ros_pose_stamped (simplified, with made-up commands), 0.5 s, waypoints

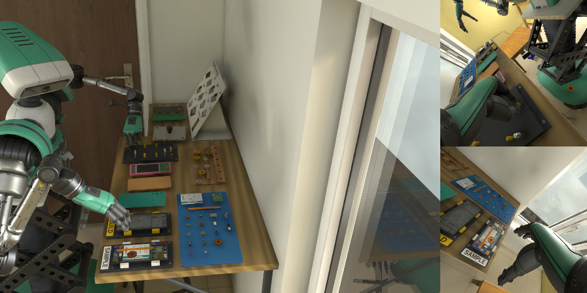R 322 -435 1029, 0 0 -100, 100 0 0, 96, tips 15 -12 123, 21 106 124, 4 106 125, -13 107 122, -28 104 102. L 349 243 894, 1 0 -100, 16 99 0, 0, tips 15 -37 124, 16 -54 126, 7 -45 63, -10 -43 56, -22 -42 51. Base. Camera 495 -1339 1761, 13 87 -48, 99 -14 3
right_pose: {position: {x: 0.3220, y: -0.4348, z: 1.0287}, orientation: {x: 0.707, y: 0.707, z: 0.001, w: 0.001}}
right_gripper: {position: 0.0960}
right_thumb: {thumb_x: 0.0149, thumb_y: -0.0120, thumb_z: 0.1231}
right_index: {index_x: 0.0211, index_y: 0.1056, index_z: 0.1242}
right_middle: {middle_x: 0.0039, middle_y: 0.1063, middle_z: 0.1253}
right_ring: {ring_x: -0.0125, ring_y: 0.1067, ring_z: 0.1216}
right_little: {little_x: -0.0281, little_y: 0.1044, little_z: 0.1022}
left_pose: {position: {x: 0.3489, y: 0.2429, z: 0.8941}, orientation: {x: 0.079, y: 0.997, z: 0.001, w: 0.004}}
left_gripper: {position: 0.0000}
left_thumb: {thumb_x: 0.0154, thumb_y: -0.0372, thumb_z: 0.1240}
left_index: {index_x: 0.0165, index_y: -0.0542, index_z: 0.1259}
left_middle: {middle_x: 0.0067, middle_y: -0.0448, middle_z: 0.0631}
left_ring: {ring_x: -0.0101, ring_y: -0.0428, ring_z: 0.0556}
left_little: {little_x: -0.0219, little_y: -0.0422, little_z: 0.0508}
base: {forward: 0.0000, left: 0.0000, turn_left: 0.000}

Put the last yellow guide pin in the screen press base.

right_pose: {position: {x: 0.3221, y: -0.4349, z: 1.0285}, orientation: {x: 0.707, y: 0.707, z: 0.001, w: 0.001}}
left_pose: {position: {x: 0.3494, y: 0.2406, z: 0.8873}, orientation: {x: 0.079, y: 0.997, z: 0.001, w: 0.004}}
left_thumb: {thumb_x: 0.0172, thumb_y: -0.0491, thumb_z: 0.1201}
left_index: {index_x: 0.0184, index_y: -0.0423, index_z: 0.1207}
left_middle: {middle_x: 0.0067, middle_y: -0.0449, middle_z: 0.0630}
left_ring: {ring_x: -0.0103, ring_y: -0.0431, ring_z: 0.0553}
left_little: {little_x: -0.0215, little_y: -0.0422, little_z: 0.0507}
base: {forward: 0.0000, left: -0.0001, turn_left: 0.000}
